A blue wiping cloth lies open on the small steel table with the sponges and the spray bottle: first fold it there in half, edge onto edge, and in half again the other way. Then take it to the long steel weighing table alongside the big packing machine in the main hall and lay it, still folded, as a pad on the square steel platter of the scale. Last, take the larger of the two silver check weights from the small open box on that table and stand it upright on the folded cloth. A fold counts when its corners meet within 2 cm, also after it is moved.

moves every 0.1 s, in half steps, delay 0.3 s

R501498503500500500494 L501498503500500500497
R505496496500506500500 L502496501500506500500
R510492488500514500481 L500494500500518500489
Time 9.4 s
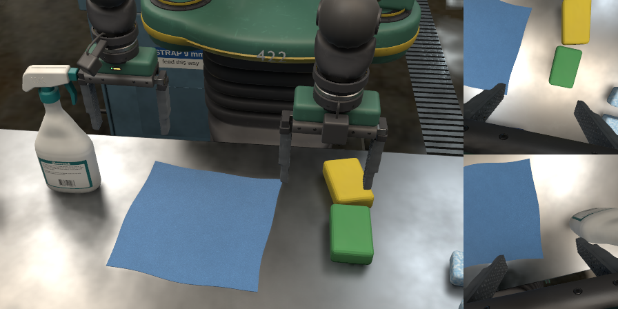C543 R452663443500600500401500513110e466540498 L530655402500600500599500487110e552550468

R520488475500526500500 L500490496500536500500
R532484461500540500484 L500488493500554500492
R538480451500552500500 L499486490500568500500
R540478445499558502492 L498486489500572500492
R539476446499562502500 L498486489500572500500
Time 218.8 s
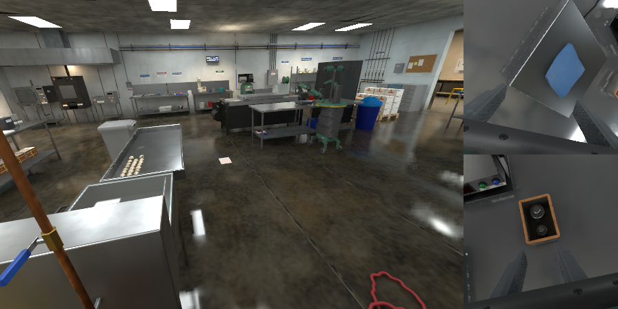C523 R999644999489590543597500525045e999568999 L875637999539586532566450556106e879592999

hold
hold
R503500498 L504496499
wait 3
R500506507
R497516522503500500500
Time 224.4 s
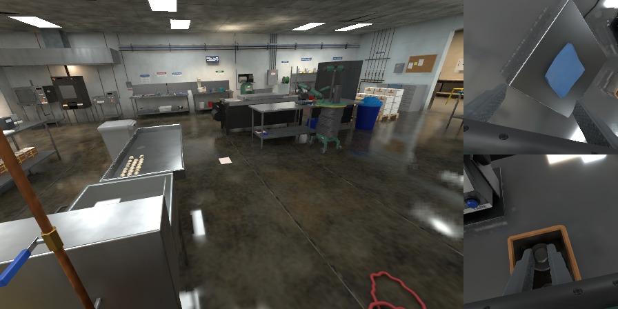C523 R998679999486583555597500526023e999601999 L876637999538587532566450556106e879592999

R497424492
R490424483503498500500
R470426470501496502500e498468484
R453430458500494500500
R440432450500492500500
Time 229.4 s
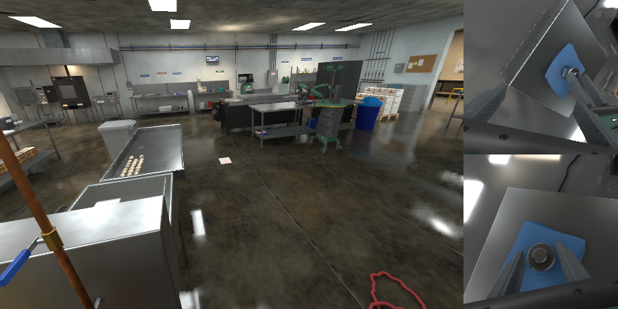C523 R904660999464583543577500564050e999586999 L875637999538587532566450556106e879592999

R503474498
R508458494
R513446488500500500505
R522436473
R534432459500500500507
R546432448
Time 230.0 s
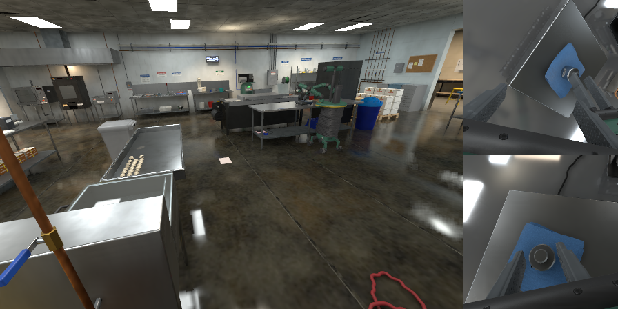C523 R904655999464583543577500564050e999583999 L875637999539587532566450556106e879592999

R551432442500500500505
R553432438
R553432438499500498504
R550434440
R549440446
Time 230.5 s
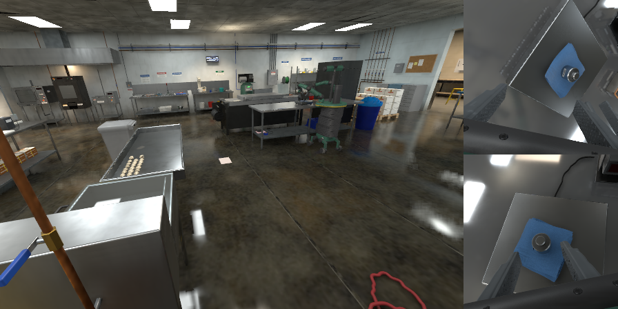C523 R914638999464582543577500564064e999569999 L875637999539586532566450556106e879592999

R538454457
R526468471
R514484485
R505492496500500500503
hold
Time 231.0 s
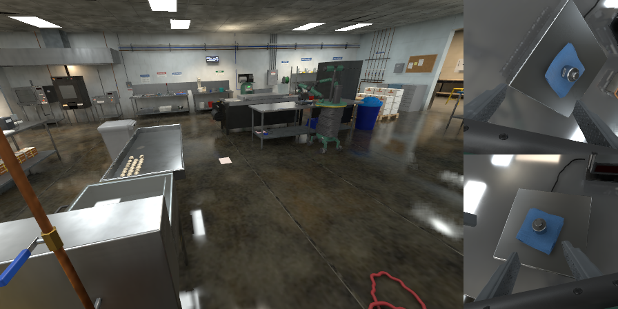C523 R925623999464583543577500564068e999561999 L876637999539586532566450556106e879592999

hold
R503498498
hold
hold
hold
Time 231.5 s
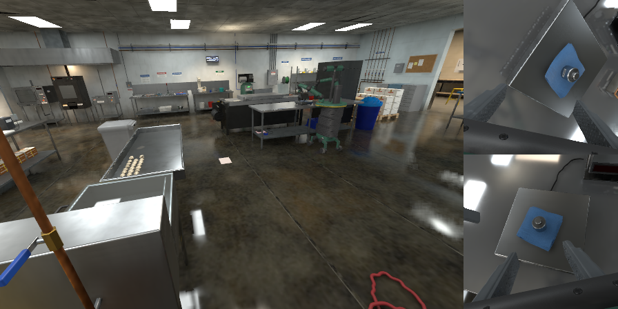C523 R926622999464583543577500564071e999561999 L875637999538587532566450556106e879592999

hold
hold
hold
hold
hold
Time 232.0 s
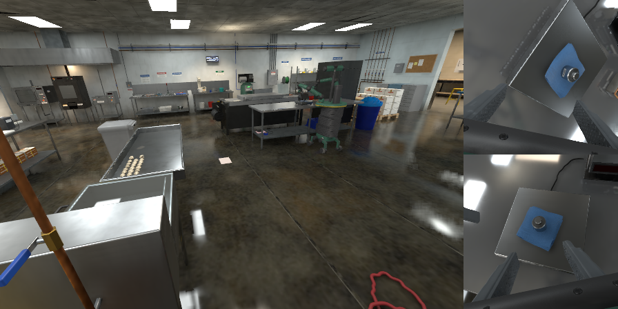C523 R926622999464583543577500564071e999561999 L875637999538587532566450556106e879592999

hold
hold
hold
hold
hold
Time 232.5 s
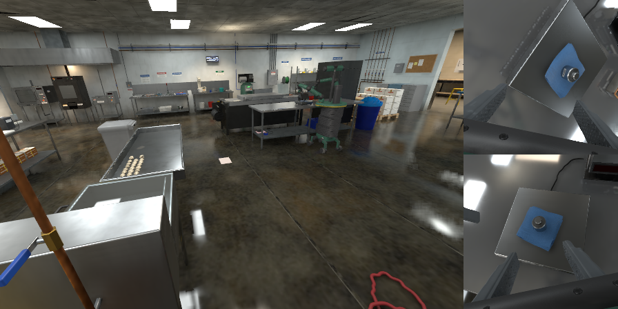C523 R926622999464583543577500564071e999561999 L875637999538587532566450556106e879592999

done
